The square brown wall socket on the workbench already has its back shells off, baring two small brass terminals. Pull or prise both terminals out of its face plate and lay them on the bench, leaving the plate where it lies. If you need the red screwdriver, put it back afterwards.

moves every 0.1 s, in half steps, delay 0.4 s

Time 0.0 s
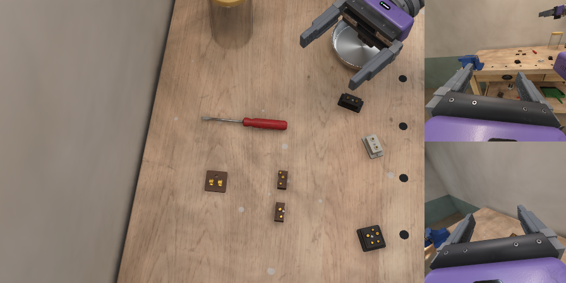C568 R534657340423507436436502577094e602587350 L678689238400507503505528596094e756618265

hold
R493510498502502496500
R481526494505504489500
R466546488506506481500
R454562484508508474500
R447572482510512470500
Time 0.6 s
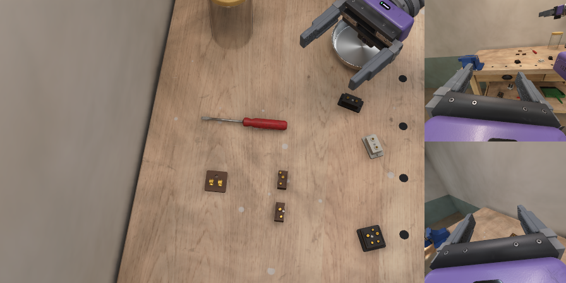C568 R534658340423507436436502577094e602587350 L678689238400507503505528596094e756618265

R445574483512514469500
R447574482514514468500
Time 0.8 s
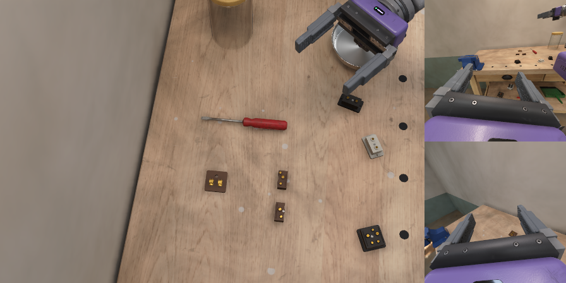C568 R531661339423513438438504578094e601588350 L678689238400507503505528596094e756618265

R450576482514516468487
R451574481512518469500
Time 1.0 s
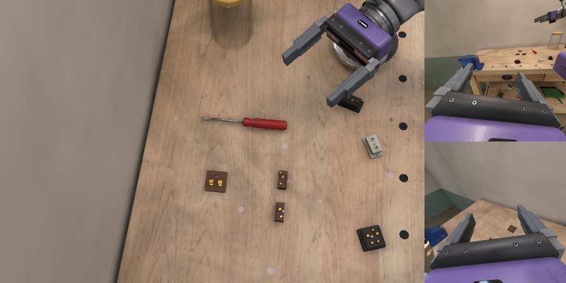C568 R526669337422523441441508580094e599589350 L678689238400507503505528596094e756618265

R451572481512520472475
R453570480512520472500
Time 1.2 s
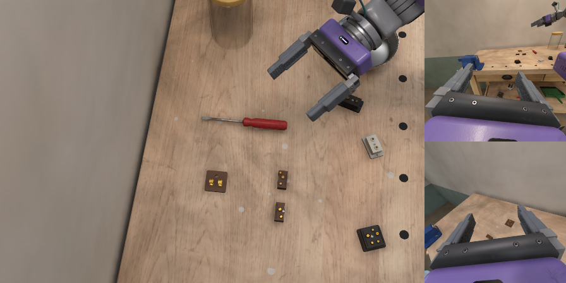C568 R520677335423534446446511584094e596590349 L678689238400507503505528596094e756618265

R456570480513520471462
R457568479512522472500
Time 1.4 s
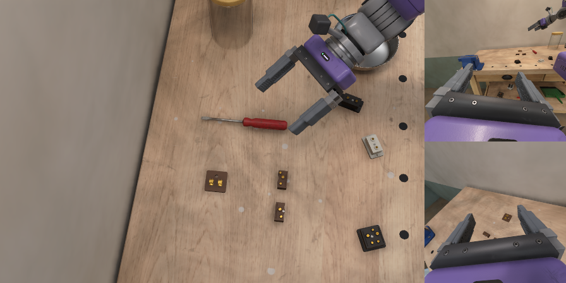C568 R514685333425546453453512587094e593592347 L678689238400507503505528596094e756618265

R460566480513524473476
R463564480513524473500
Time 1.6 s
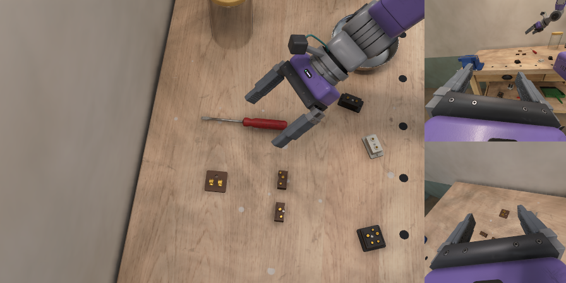C568 R509693331427555460460513591090e590595346 L678689238400507503505528596094e756618265

R469562481511524475488
R473560480509524476500
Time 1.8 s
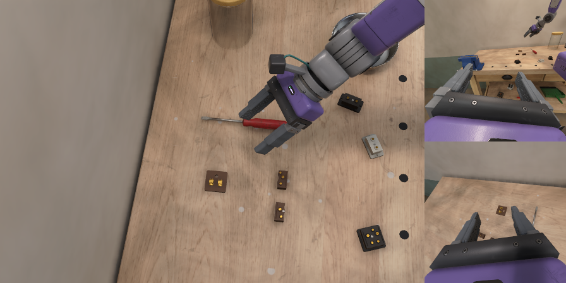C568 R504700329431565468469513594061e586598344 L678689238400507503505528596094e756618265

R476556481509524476500
R480552483511522477500
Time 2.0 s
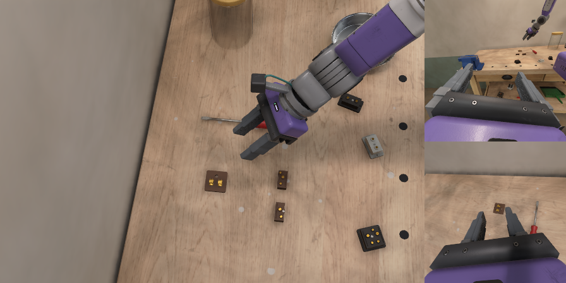C568 R500708326435573477478511597045e581602340 L678689238400507503505528596094e756618265

R485548486510522480500e471548481
R490538490508518484500e477540489
